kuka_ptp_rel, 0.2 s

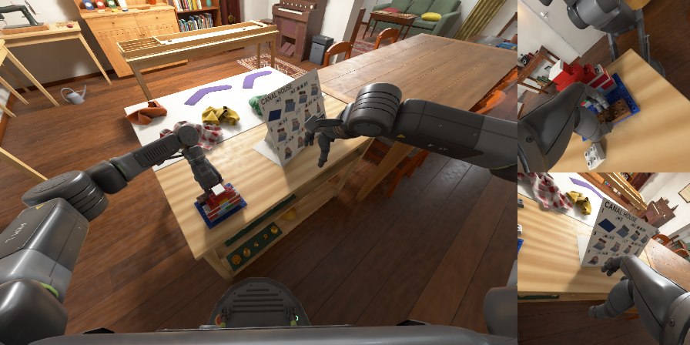R joints 96 55 -85 121 -117 75 -121, 470 -179 223, 0 0 -100, 99 17 0, 76, tips 15 2 125, 24 93 126, 6 92 125, -10 40 66, -22 39 60. L joints 70 33 -78 70 108 -94 -108, 451 176 32, 0 0 -100, 79 61 0, 25, tips 14 -25 124, 24 -65 125, 6 -66 125, -10 -43 56, -22 -42 50. Torso joints 280. Base. Head -1 48. Camera 95 -2 586, 64 -1 -77, -2 -100 0

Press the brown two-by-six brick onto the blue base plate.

R: GRIP(75.6)
L: PTP_REL {A1 0.08, A2 0.15, A3 0.09, A4 0.53, A5 0.07, A6 -0.03, A7 0.43}
L: GRIP(11.9)
L: SET_thumb({thumb_x -5.0, thumb_y 34.2, thumb_z 14.2})
L: SET_index({index_x 2.5, index_y -18.5, index_z 6.9})
L: SET_middle({middle_x 1.1, middle_y -16.6, middle_z 7.9})
